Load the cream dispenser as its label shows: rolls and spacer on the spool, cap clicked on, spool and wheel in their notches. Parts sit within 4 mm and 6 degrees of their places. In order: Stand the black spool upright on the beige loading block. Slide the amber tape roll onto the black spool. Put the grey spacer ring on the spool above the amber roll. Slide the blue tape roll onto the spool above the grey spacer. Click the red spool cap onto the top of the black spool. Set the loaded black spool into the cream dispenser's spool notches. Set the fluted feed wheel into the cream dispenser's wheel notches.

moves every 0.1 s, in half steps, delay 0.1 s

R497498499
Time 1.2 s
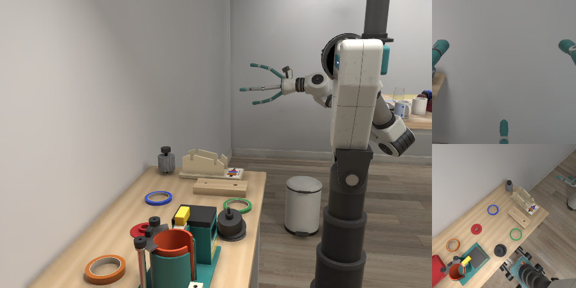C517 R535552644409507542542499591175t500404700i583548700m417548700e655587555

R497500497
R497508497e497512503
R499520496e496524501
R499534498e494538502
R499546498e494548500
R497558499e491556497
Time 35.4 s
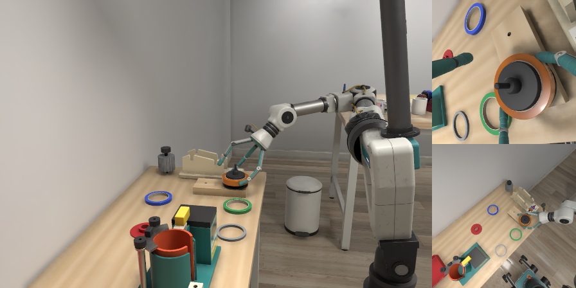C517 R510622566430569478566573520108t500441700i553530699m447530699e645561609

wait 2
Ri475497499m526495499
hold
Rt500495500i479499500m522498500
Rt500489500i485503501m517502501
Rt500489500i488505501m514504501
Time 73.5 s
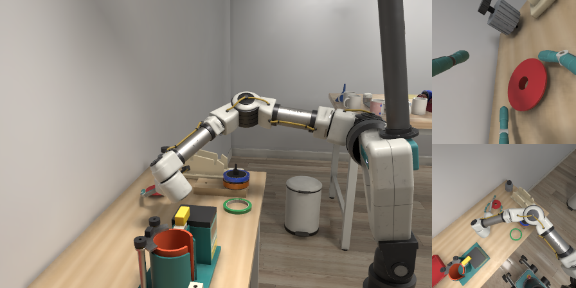C517 R441627567466529589510596473117t500434700i556532700m444532700e524557551

R498512507
R500506500t500504500
Ri495497500m505497500
Rt500507500i490494500m510494500
Rt500505500
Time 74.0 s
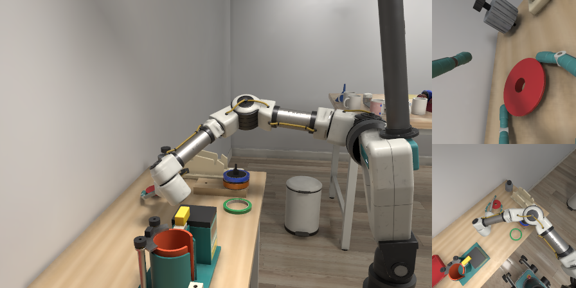C517 R441630569466529589510596473109t500439700i553530700m448530700e524559552

Rt500507500i488494500m512494500
hold
hold
Rt500497500i497503500m503502500
Rm503503500
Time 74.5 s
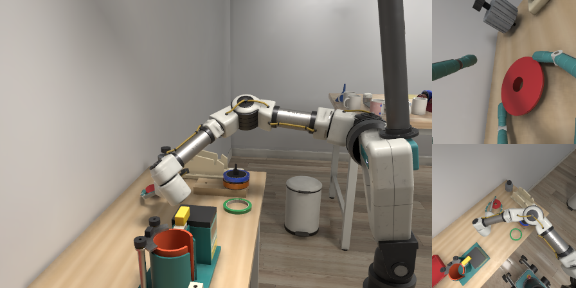C517 R440630569466529589510596473099t500447700i551526700m449526700e524560552

Ri496503500
Ri495501499m505502499
Ri494500499
Rm506500500
Ri493499500m507499500
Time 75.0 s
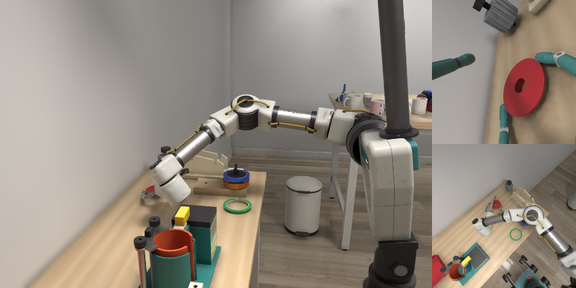C517 R440630569466529589510596473104t500444700i551530699m448530699e524559552

R503488497497502499500
R501472497493502498500i492499500m508498500
R501456496484506495500i492498500
R498450494470508491500m509497500
R498454492458512486500i491497501
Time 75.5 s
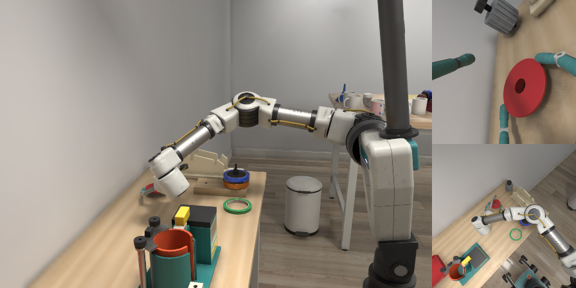C517 R441627569468534588511594468104t500444700i551530699m449530699e525557553

R496460493451514484500m510496501
R498468492449514485500i490497501
R498474492447514485500m511497500
R498478492446516488500i489497500m511497500
R500482494446516490500
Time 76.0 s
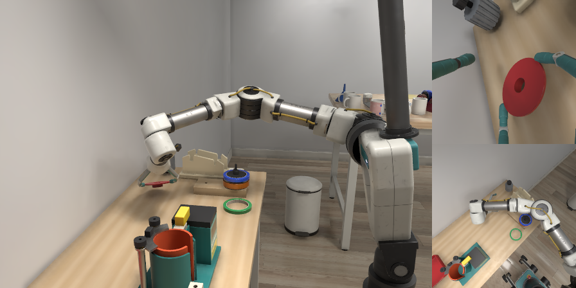C517 R441622567481565574516576437103t500444700i551529700m449528700e528553558

R500488494444516490500i488497500m512497500
R501492496445514492500
R502494493445514492500i487497499m512498499
R503496495446516494500m513498499
R504498492446516494500i486496499
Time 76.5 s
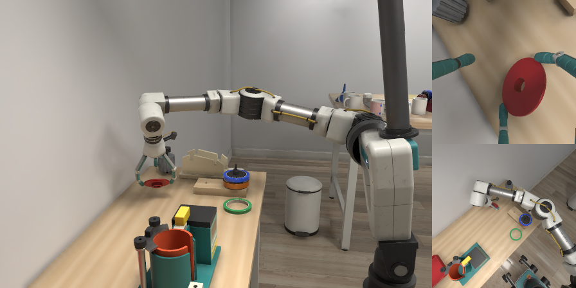C517 R441622564494589545512546412102t500444700i551528700m449528700e530554563

R506502492444516497500
R506506492445516499500i486497499m514498499
R508508491445516499500i485497499
R508512491446516501500m515497499
R509514489446514501500
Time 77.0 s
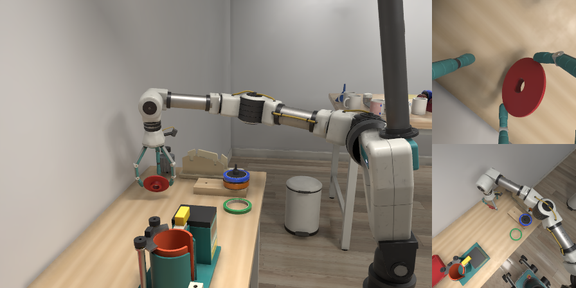C517 R442624561500600509502509400102t500444700i550527699m449528699e531559566

R509516489446514502500i485498500m516497500
R510518486446514502500i484498500
R508520487451514503500m517498500
R508520487459512505500
R507514489470510503500i483498499
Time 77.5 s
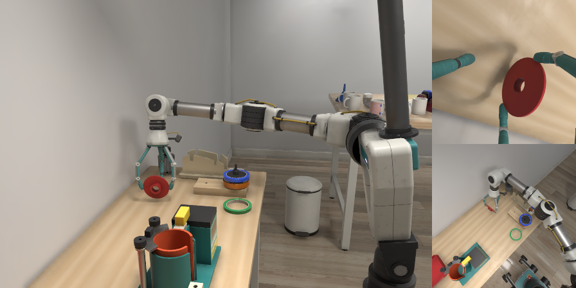C517 R443628556498596472493472404102t500444700i550528700m450528699e534568572

Rm518497499
Ri482498499
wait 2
Ri481498499m519497499
hold
Rm520497499
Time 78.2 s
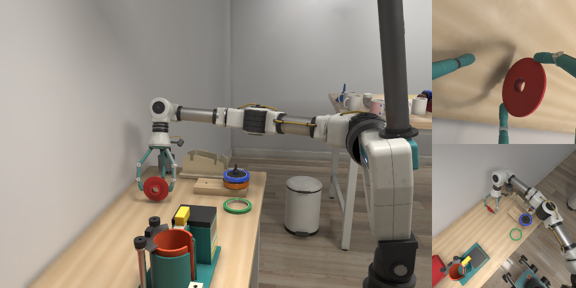C517 R444630555496593463490462408102t500444700i550528699m450528699e536573575

Ri480498499
R505496494
Rm521497499
hold
Ri479497499
Rm522497499
hold
R504498499
R504502499i478497498
R504508499m523496498
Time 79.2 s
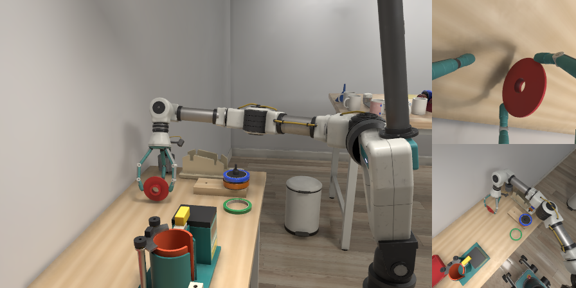C517 R444630554496593463490463408102t500444700i550529699m450528699e536573575

R502512499
R502512499
R503508503504500501500i477497498m524496498
R504502505508500499500
R506498511515500500500i477496498
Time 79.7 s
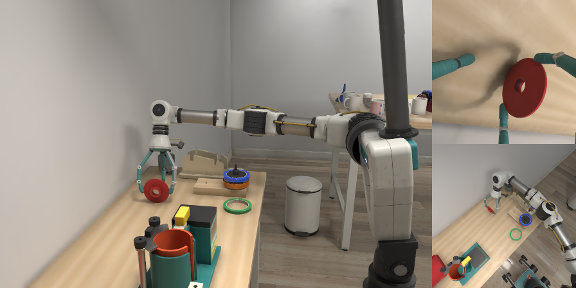C517 R444632555496593463490463408101t500444700i550529699m450528699e536574575

R505498515520500498500m524496498
R505500517524500497500i476495498
R506502519528500495500i476495499m525496499
R505504517530500497500
R504504513528500497500
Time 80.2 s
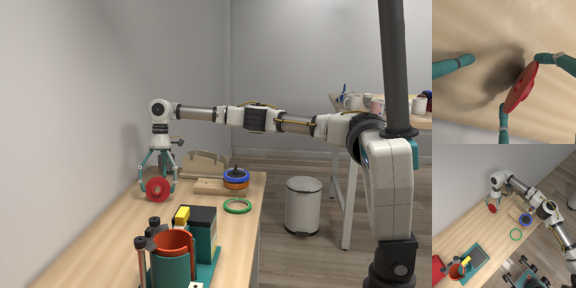C517 R445632560497597477489477403101t500444700i550529699m450528699e536571575

R504502507520500498500i475495498m525497498
hold
hold
hold
hold
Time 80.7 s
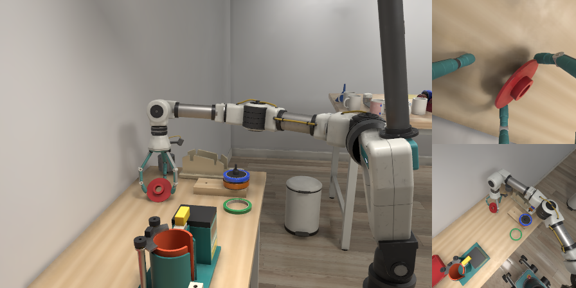C517 R445633562499599488489487401101t500444700i550529699m451528700e536569574

R503502501510500499500i474494499
R503506503518500498500
R502512506522500497500m525497498
R502514506522500497500i474495498
R504518505520500498500
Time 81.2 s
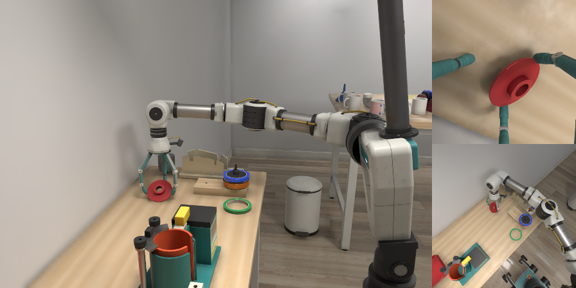C517 R445635564500600496489496401100t500444700i549528700m451528700e535568574

R503520503516500499500t500496499i477497498m522498498
Rt500491500i483501500m516501500
R502506499506500500500i485501500m515502500
Rt500495500i486502500m513503500
Ri488502500m512501500
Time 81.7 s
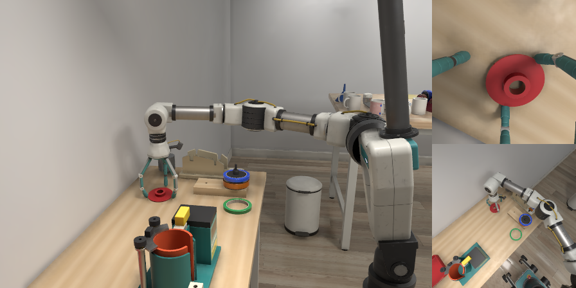C517 R445638565500600505489505401108t500435700i549529700m451532700e534568572

Ri489502500m511500500
Ri491503500m509499500
Ri492503500m508499500
Ri494503500m507499500
Ri495503500m505499500
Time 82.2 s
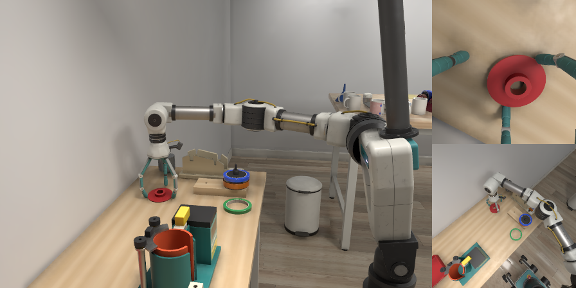C517 R445638565500600505489505401110t500435699i550531700m450533700e534568572

Ri496503500m504499500
Ri497502500m503498500
Ri499501500m502498500
Ri500501500m500498500
Ri501501500m499499499
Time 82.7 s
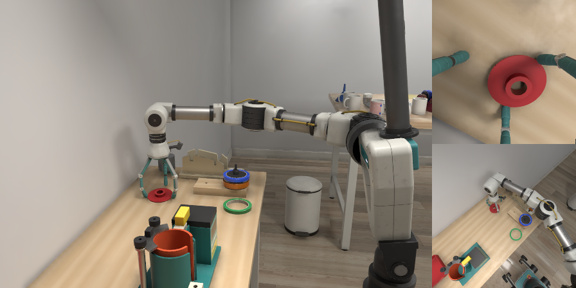C517 R445638565500600505489505401111t500435699i550533700m449532700e534568572

R504500499i502501500m498499499
Ri503501500m498500499
Ri504500500m497501500
Ri506500500m496501500
Ri506500500
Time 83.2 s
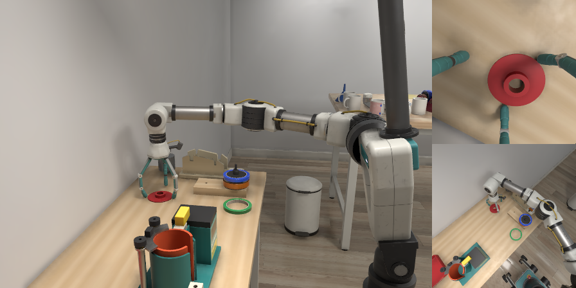C517 R445638565500600505489505401114t500435699i551534699m446532699e534568572

Ri506500500
Ri506500500
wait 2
R501486497t500506500i495496500m506497500
R501476497500498500500t500511500i490494500m511494500
R501470497500488500500t500512500i489494500m511493500
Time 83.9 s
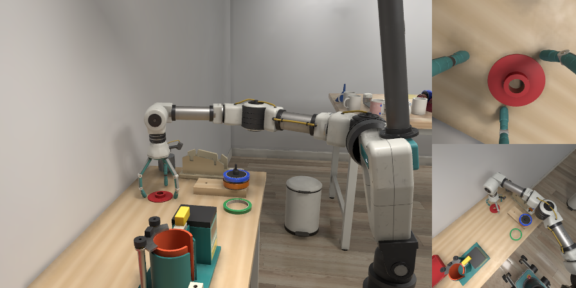C517 R445638565501600505489505401117t500436699i557533699m445532699e534568572

R503472495500478500500t500512500i489494500m511493500
R502480493500464500500t500512500i489494500m511494500
R501486491500454500500t500512500i489494500m511494500
R501488491497446499500t500512500i489494500m510494500
R501490491497442499500t500511500i490494500m509495500
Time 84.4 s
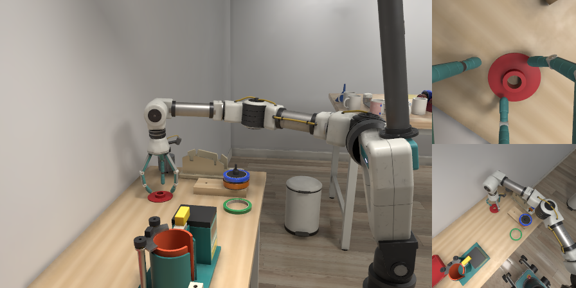C517 R445634565500600505505505400075t500456700i539522699m463522699e534565572

R501490491497442499500t500505500i496498500m504498500
R501492489499442498500t500504500i496498500m503498500
R501492489499442498500t500505499i494497499m506497499
R503494489499442498500t500501500i498499500m501499500
R503494489497442499500t500503499i496498499m504498499
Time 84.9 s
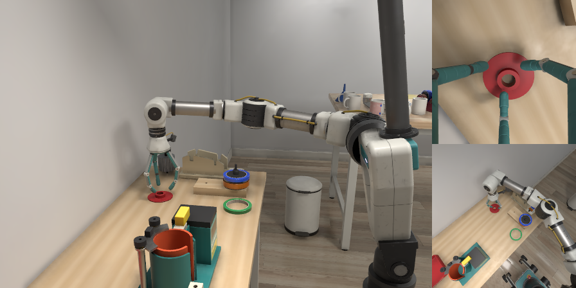C517 R445632563500600503544503410053t500468699i529517699m472516699e534565572

R503494489498442501500t500498501i501501501m498501501
R501494489498442501500
R501494489497442499500
R501496489499442498500
R501496489499444498500
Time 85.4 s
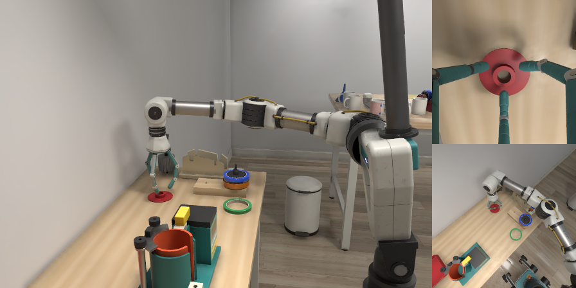C517 R445632561499600502576502435052t500467700i528517700m472516700e534565572

R501496489499444498500
R501496491497446499500
R502496493497452499500
R502498493498462501500
R503498495500476500500
